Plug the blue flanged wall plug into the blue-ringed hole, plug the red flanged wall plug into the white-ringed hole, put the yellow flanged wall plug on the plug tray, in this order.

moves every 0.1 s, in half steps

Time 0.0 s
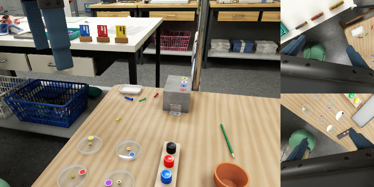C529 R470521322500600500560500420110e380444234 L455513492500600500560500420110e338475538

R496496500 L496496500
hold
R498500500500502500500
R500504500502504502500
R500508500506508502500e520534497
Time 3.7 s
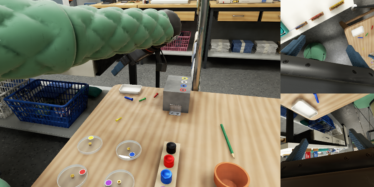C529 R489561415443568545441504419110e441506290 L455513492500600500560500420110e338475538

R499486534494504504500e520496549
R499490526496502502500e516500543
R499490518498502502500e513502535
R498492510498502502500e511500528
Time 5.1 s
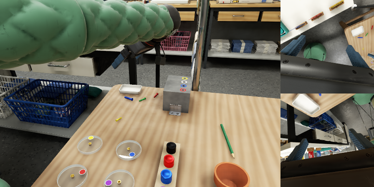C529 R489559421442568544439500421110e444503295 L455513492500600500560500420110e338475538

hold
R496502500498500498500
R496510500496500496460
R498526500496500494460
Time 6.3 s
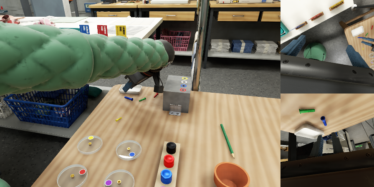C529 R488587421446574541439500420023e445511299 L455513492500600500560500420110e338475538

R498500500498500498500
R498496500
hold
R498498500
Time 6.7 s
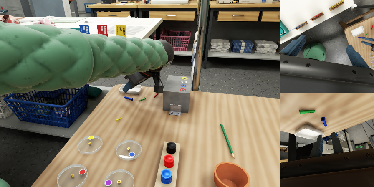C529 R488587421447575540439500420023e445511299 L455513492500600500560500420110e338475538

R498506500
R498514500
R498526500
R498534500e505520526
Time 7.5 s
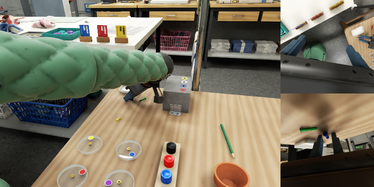C529 R488597421447575540439500420023e445515302 L455513492500600500560500420110e338475538

R498498500
hold
hold
R498498500500500500477
hold
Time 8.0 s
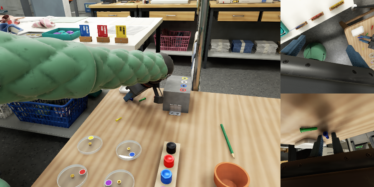C529 R489597421447574540440500420020e445515302 L455513492500600500560500420110e338475538

hold
hold
hold
hold
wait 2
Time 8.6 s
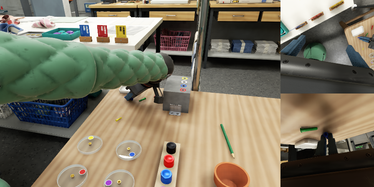C529 R489597421447574540440500420006e445515302 L455513492500600500560500420110e338475538

R498486500502498496500
R500472500504496490500
R508450498511490478500
R516434495515482469500
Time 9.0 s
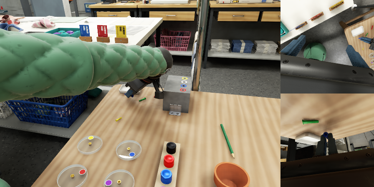C529 R490592421452577542443509418006e444513298 L455513492500600500560500420110e338475538

R526430493518476461500
R536434492520472455500e497480486
R547442488520472453500e495480484
R555446486518472449500e498484490
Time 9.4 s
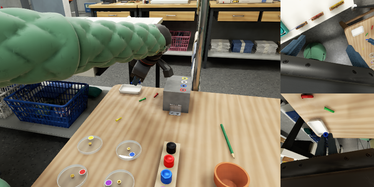C529 R498578418470584545468536412006e442506291 L455513492500600500560500420110e338475538

R561456485514470449500
R565462485512470450500
R565472483510470450500
R567478483508470448500
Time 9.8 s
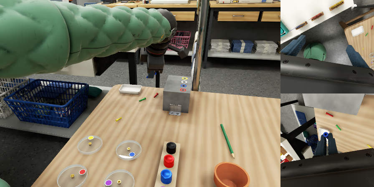C529 R513570415492587549506550414006e440504287 L455513492500600500560500420110e338475538

R567482485506470448500
R567486483502470446500e502506506
R561492485500472446500e504504508
R559496484498472446500e502510506
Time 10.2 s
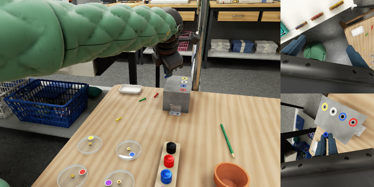C529 R528568411515584552545541421006e439504285 L455513492500600500560500420110e338475538

R549502488496472448500e502514506
R540506490494472448500e502516506
R528508493494476452500e500512502
R520510495494480456500
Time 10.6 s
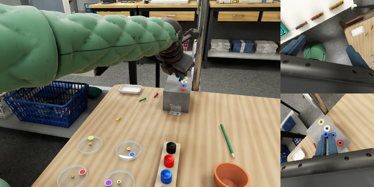C529 R538570409535576554572515432006e438505282 L455513492500600500560500420110e337475538

R510506496495486468500
R502502498497492482500
R498502500498496492500
hold
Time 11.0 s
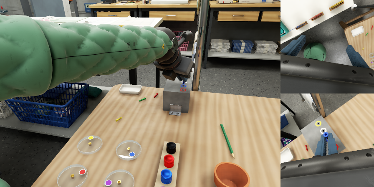C529 R540572408543571555578500438006e437506281 L455513492500600500560500420110e338475538

hold
hold
hold
R498500500498500502500
R498504500
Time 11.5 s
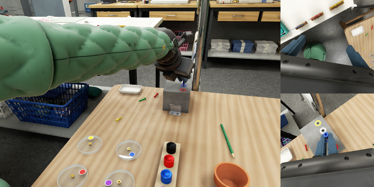C529 R540573408542572555579501438006e437506281 L455513492500600500560500420110e338475538

R498506502498500500500
R498504500
R496500500
hold
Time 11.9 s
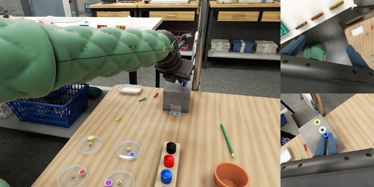C529 R540575408543572554579500438006e437507281 L455513492500600500560500420110e338475538

hold
hold
R498498500
R498500500
R496504500
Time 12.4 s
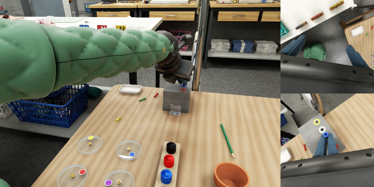C529 R540575408543572554579500438006e437507282 L455513492500600500560500420110e338475538

R496508500
R498512502
R498514502
R498514502
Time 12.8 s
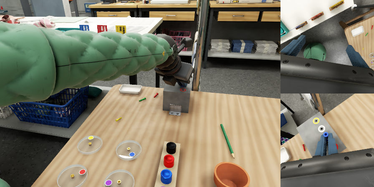C529 R540577408543572555579500438007e438508282 L455513491500600500560500420110e338475538

R498510500
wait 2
R498504500
R498500500498500502516
R498498502
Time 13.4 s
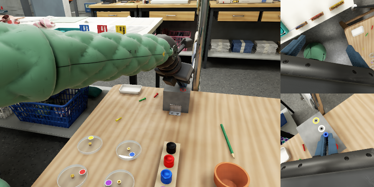C529 R540577408542572554579500438007e438508282 L455513492500600500560500420110e338475538

hold
hold
hold
R498490500
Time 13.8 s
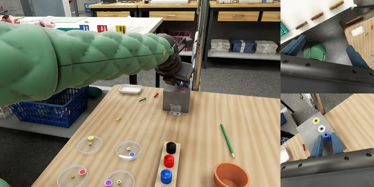C529 R540577408542573554579500438023e438508282 L455513492500600500560500420110e338475538

R500482502
R502468508
R502460510
R500466508
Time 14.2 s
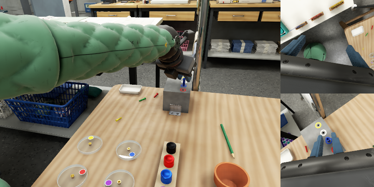C529 R541571409542573554579500438023e438507283 L455513492500600500560500420110e338475538

R500476506
R500486502
hold
hold
R496496500500500500477
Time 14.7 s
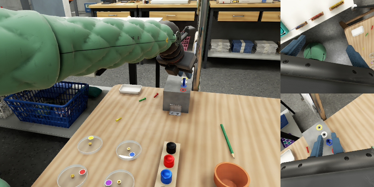C529 R541569410542573554579500438023e438506283 L455513492500600500560500420110e338475538

hold
hold
hold
hold
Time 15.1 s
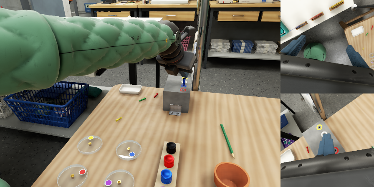C529 R541569410542573554579500438000e438506283 L455513492500600500560500420110e338475538

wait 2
R496500502
R496504502e509504520
R498510500
R498514500
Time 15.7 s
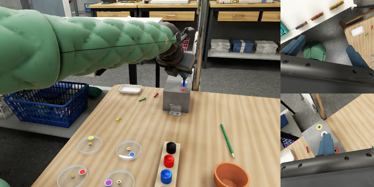C529 R541570410542573554579500438000e438506283 L455513492500600500560500420110e338475538

R496522500
R498528500
R498532500
R498532500
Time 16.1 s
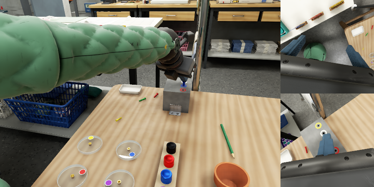C529 R541573410543572555579501438000e439507284 L455513492500600500560500420110e338475538

R498532500
R498532500
R498530500
R498528500
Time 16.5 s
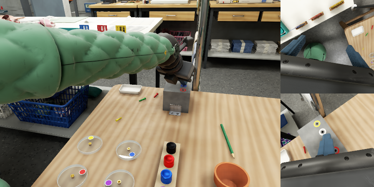C529 R541577410543572555579501438000e439509284 L455513492500600500560500420110e338475538

hold
hold
R496508500494500504500
R494492502490500506520
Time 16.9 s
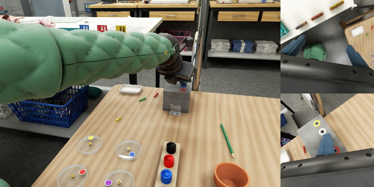C529 R541577410542573554579500438000e439509284 L455513492500600500560500420110e338475537

R490466506484500509500
R482436511478498511500e520472539
R469422515473498513500e526462549
R463434520469498517500
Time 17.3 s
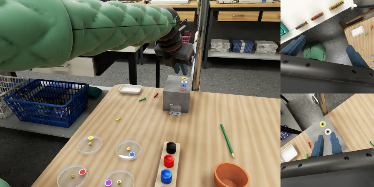C529 R537566412534585540579497439020e441502288 L455513492500600500560500420110e337475538

R459454526469498519500
R457472528469496517500
R457492528469496517500
R453504530469496519500
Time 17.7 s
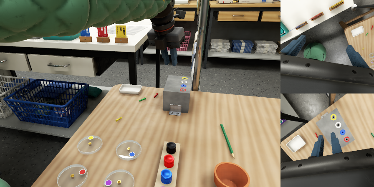C529 R528562419521596520582494442020e446497300 L455513492500600500560500420110e338475538

R453518528469498519500
R455532526469498517500e522502587
R459552524469496517500e522510595
R469564519471496517500e518524595
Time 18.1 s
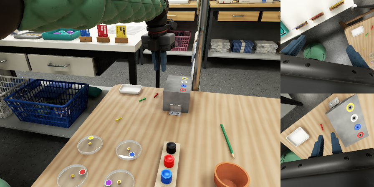C529 R520572424508600498584492446020e450496315 L455513492500600500560500420110e338475538

R475576515475498517500e516534595
R482576509479498515500
R488558503486498509500
R494530502492498504500
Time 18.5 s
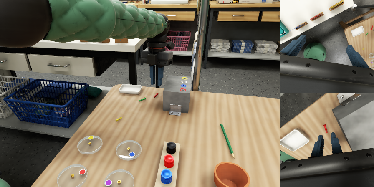C529 R517587426498599484585493448020e452502328 L455513492500600500560500420110e338475538

R496512500
hold
hold
hold
R498498500
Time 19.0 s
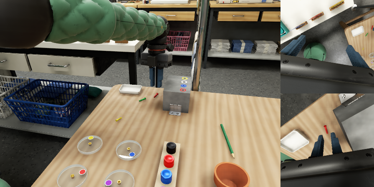C529 R517588426498599484586493449020e452503329 L455513492500600500560500420110e338475538

hold
hold
R498496500
hold
hold
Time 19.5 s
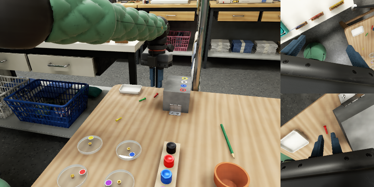C529 R517588426498599484586493449020e452503329 L455513492500600500560500420110e338475538

R496504500
R496516500
R496528498500498500500
R498532500
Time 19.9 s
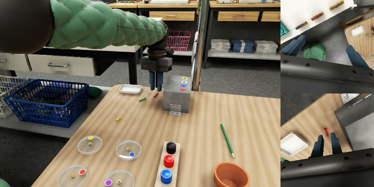C529 R517593426498599484586493449020e452505330 L455513492500600500560500420110e338475538

R498528500500498500500
R496522500e501516530
R498510500
R498502500
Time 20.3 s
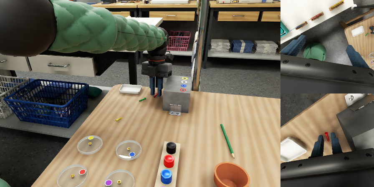C529 R517598426498599484586493450020e452507331 L455513492500600500560500420110e338475538

hold
hold
R498498500500500500480
hold
hold
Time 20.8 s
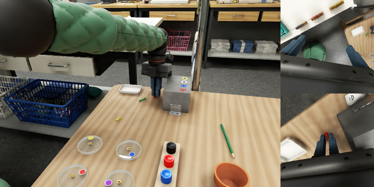C529 R517598426498599484586494450005e452507331 L455513492500600500560500420110e338475538

hold
hold
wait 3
R498482500498502496500
R498464500498504494500
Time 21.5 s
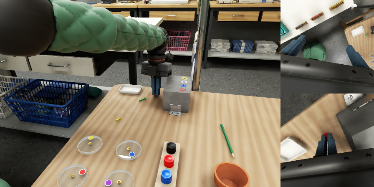C529 R517596426499599483586492449004e452507331 L455513492500600500560500420110e338475538

R500436500501508488500
R502414498501514480500
R506398496501520470500e501460486
R512396495504524462500e501456486
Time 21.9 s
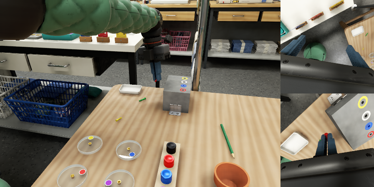C529 R518578425515597484576478439004e452499325 L455513492500600500560500420110e338475538

R518400493506528458500e499464484
R522410491508528458500e499474488
R528422489510528454500e497480486
R531438487512528454500e498490492
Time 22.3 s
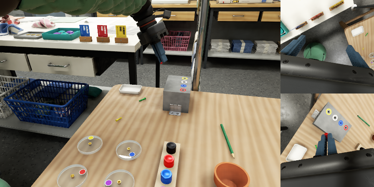C529 R524560423543589484550461423004e450490317 L455513492500600500560500420110e338475538

R533452487516528455500e498502492
R535462487518526455500e500504498
R535478485518524453500
R535490485522522453500
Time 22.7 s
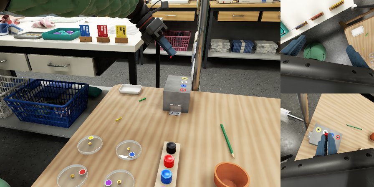C529 R533554420568571484519461410004e449490313 L455513492500600500560500420110e338475538

R533504487524520455500
R531516487524518455500
R526528489526516453500e502544510
R522538491528514453500e503546518
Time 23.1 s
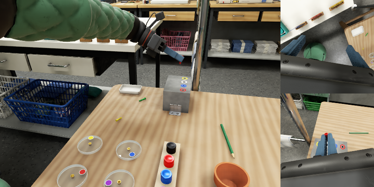C529 R540559417587548485495477403004e449497310 L455513492500600500560500420110e338475538

R516546493528510455500
R512550495526508459500
R506542496519506469500
R500536498513504479500
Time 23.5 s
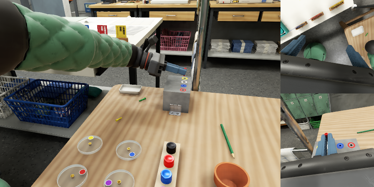C529 R543570416596525486486497401004e449508312 L455513492500600500560500420110e338475538

R498524498509502486500e503528528
R498514498504500494500
hold
R498498500
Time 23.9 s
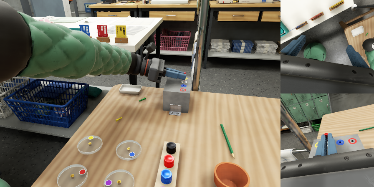C529 R543573416597522486486500401004e449510313 L455513492500600500560500420110e338475538

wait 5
R496494500
hold
hold
hold
R498498500500500498500
R498500500
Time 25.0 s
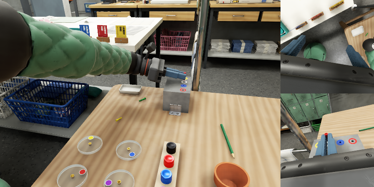C529 R543573416597521486485500401004e449510314 L455513492500600500560500420110e338475538

R498504502
R498506502500500498500
R498504500
R498500500
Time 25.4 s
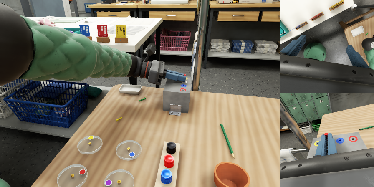C529 R543575416597520486485501401004e449512314 L455513492500600500560500420110e338475538

hold
hold
R498498500
R498500502
R498504502
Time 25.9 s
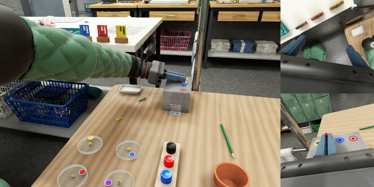C529 R543575416597520486485501401004e449512314 L455513492500600500560500420110e338475538

R498510502
R498510500
R498510500
hold
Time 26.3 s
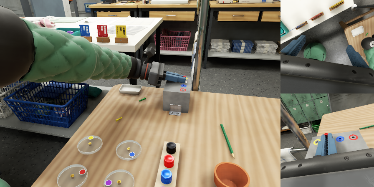C529 R543576416597519486485501401004e449513315 L455513492500600500560500420110e338475538

hold
R498502502
R498500502502500504515
R498498500
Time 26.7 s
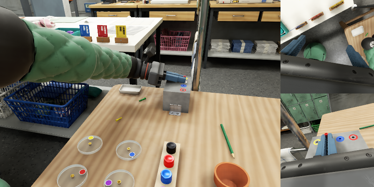C529 R543576416597520485485501401005e449513315 L455513492500600500560500420110e338475537

hold
R498498500500500500500
R496496500
R496484500 L496496500
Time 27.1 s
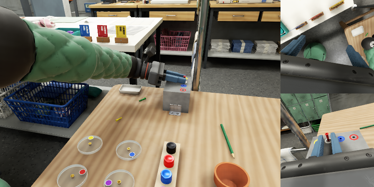C529 R543576416597521486485501401019e449513315 L455513492500600500560500420110e338475538

R498472500e503494512
R498464500e504488510
R498466500e503494512
R498476500
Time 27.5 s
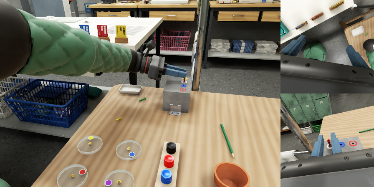C529 R543570416597521486485501401019e449509314 L455513492500600500560500420110e338475538

hold
hold
R498496500500500500480
hold
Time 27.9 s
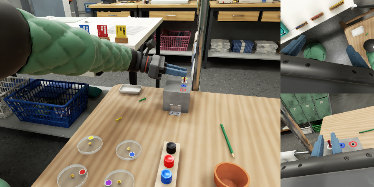C529 R543570416597521486485501401019e449509313 L455513492500600500560500420110e338475538

hold
hold
hold
hold
R498498500
